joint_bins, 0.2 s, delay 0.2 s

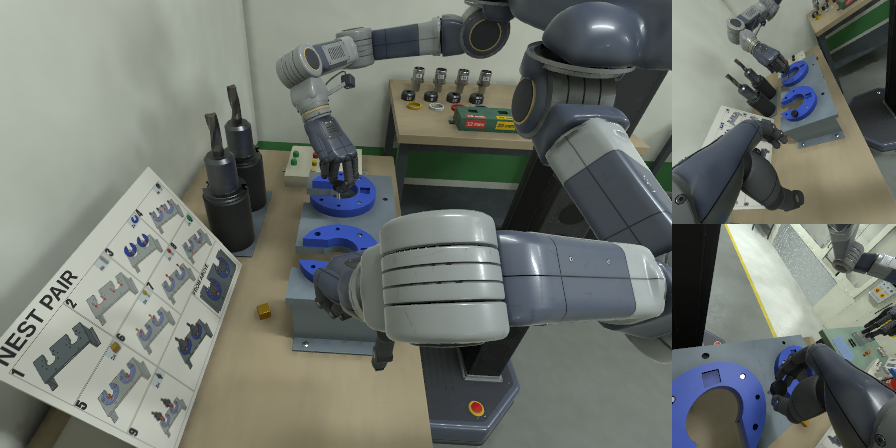R joints 9 77 -81 76 109 -80 -66, 389 79 221, -1 -1 -100, -64 76 0, 18, tips 15 29 124, 24 63 125, 6 62 125, -10 43 56, -22 41 51. L joints 92 77 -64 76 109 -108 -79, 345 479 291, 0 0 -100, -34 94 0, 73, tips 14 -3 124, 24 -90 125, 6 -91 125, -10 -40 66, -21 -39 60. Torso joints 623. Base. Camera 379 738 656, 1 -77 -64, -100 -5 3

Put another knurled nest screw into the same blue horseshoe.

115 126 128 117 126 132 128 8 128 128 128 128 128 128 128 128 128 128 128 128 128 128 128 128 128 128 129 128 128 129 193 128 128 128 128 128 128 128 128 128 128 128 128 128 128 128 128 128 128 128
